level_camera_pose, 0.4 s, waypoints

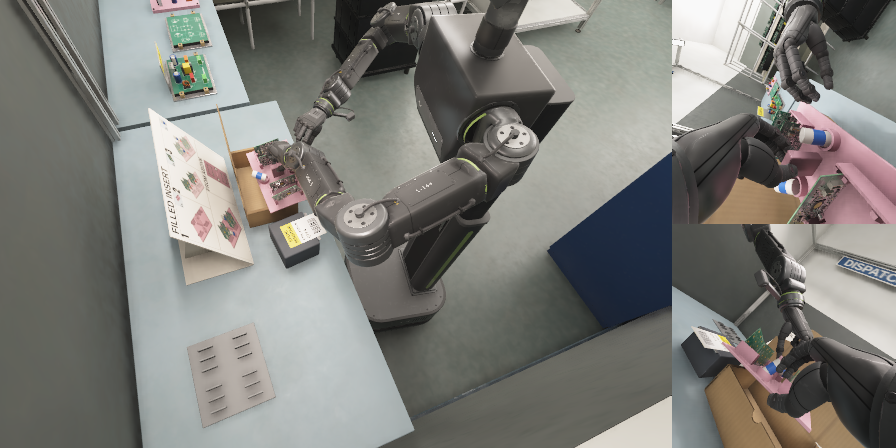R -42 815 743, -36 78 -51, -42 -62 -66, 29, tips 12 21 104, 20 62 106, 6 63 106, -8 34 55, -18 33 50. L -112 803 659, -36 93 5, 34 19 -92, 9, tips 11 -28 105, 20 -50 105, 5 -49 106, -9 -36 47, -18 -35 42. Base. Camera 1839, 6 86 51, 100 -7 0
R489704436464578449458438434029t500500500i500500500m500500500r500500500l500500500 L472701415464593505534519408009t500500500i500500500m500500500r500500500l500500500 B500500500

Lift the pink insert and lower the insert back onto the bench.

R491703435464579450458439433025t500499500i500497500m499496499l500500499 L474698409460591510534524409000t495484494i498511495m499509495r500501500
